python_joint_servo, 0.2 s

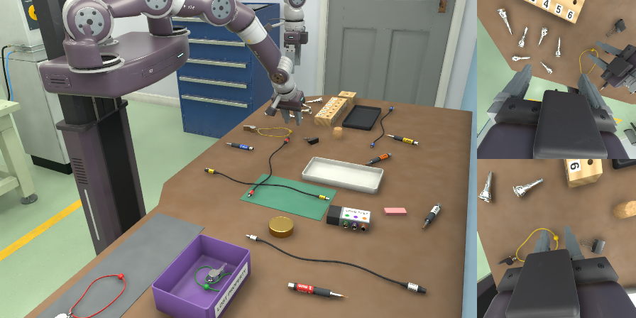R joints -42 77 14 52 49 21 -81, 457 251 51, 9 45 -89, 98 -19 1, 32. L joints 27 36 19 94 0 31 -27, 427 380 198, 0 0 -100, 0 -100 0, 94. Torso joints 802. Base. Camera 706 -974 577, -31 82 -48, 94 32 -5
right.servo_j([-0.732, 1.337, 0.252, 0.905, 0.861, 0.372, -1.420])
right.gripper.move(0.032)
left.servo_j([0.478, 0.622, 0.336, 1.643, 0.000, 0.541, -0.479])
left.gripper.move(0.094)
torso.move(0.802)
base.move(0.000, 0.000, 0.000)

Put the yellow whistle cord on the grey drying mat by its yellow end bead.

right.servo_j([-0.734, 1.362, 0.261, 0.880, 0.879, 0.364, -1.437])
